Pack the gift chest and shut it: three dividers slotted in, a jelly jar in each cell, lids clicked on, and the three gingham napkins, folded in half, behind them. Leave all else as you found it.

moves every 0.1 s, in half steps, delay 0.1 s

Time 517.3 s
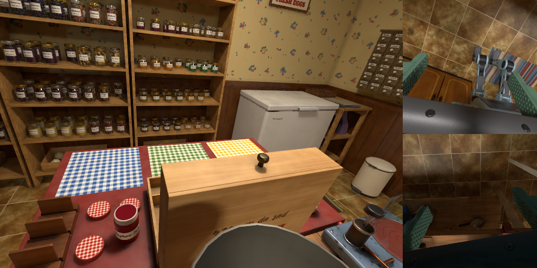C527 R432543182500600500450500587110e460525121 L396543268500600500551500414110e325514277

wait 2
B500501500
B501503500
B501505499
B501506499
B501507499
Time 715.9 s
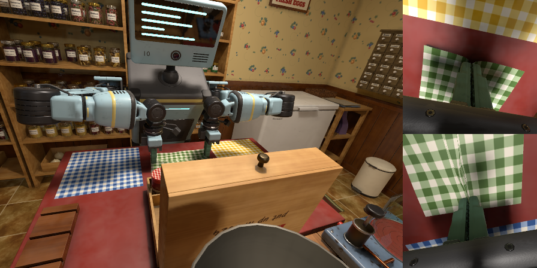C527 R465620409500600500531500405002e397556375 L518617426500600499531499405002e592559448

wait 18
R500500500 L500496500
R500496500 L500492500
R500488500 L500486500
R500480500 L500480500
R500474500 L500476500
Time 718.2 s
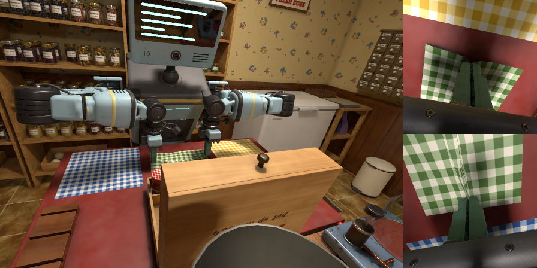C527 R465619409500600500531500405002e397556375 L518615426500600500531500405002e592558448

R499472499 L500476500
R500472497500500503500 L501476499
R501472499 L500474497
R501472499 L500474497
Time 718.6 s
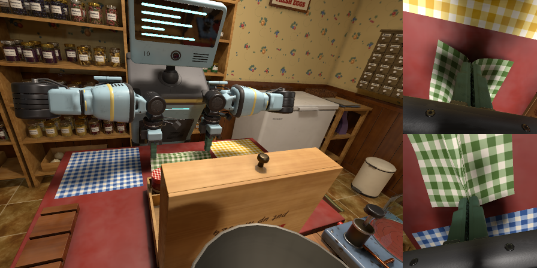C527 R465612409499600500531500405002e396552376 L518609426500600499531499405002e592555449

R501472499 L500474497
R500472497 L503474497
R501472496 L503474497
R501472496e495482506 L501476496
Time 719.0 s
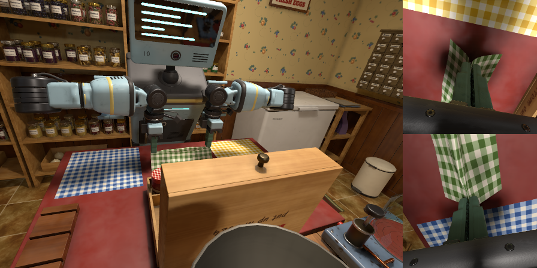C527 R465607408499600500531500405002e396550377 L518604425500600500531499405002e592553450

R500472497e496480507 L501476496
R503472497 L500474497
R503474497 L500474497e494482503
R501472496 L501474496e497482506
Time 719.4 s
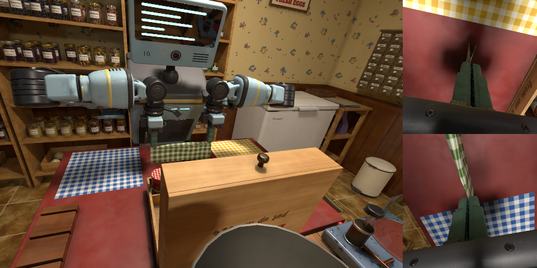C527 R465600408499600500531500405002e395546378 L519598424500600500531500405002e591550450

R501472496 L501474496
R501472496 L501474496
R501472496 L503476497
R501472496 L503476497
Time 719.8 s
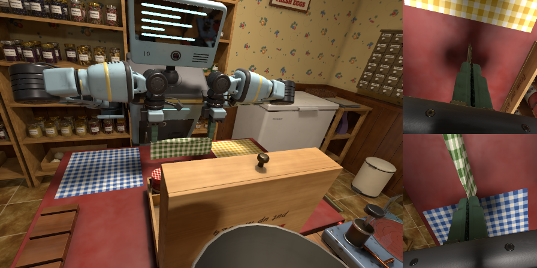C527 R466593406499600500531500405002e395543379 L519592423500600500531500405002e591547451

R501474499 L501474496
R501476499 L500476497
R500478497 L500480497
R501484499 L500486497
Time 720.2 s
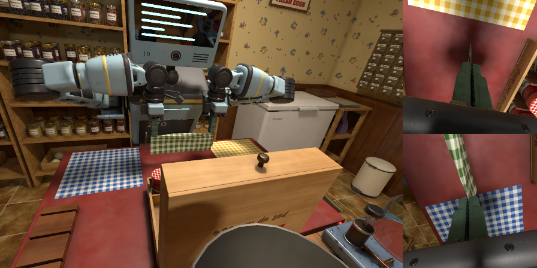C527 R466588406499600500531500405002e395541380 L519587423500600500531500405002e590545452

R501490499 L501490499
R501494499
hold
hold
